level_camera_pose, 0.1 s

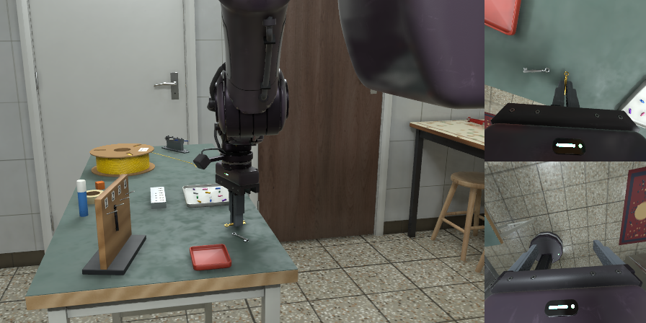R 522 46 972, 0 100 0, 99 0 12, 110. L -15 380 995, -1 100 0, -51 0 86, 4. Camera 397, 0 24 97, 100 1 0
R630512493500600500599500512110 L496595499499600500449500586004

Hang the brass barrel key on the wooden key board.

R630511493500600500599500512110 L496591498492600500452496588000
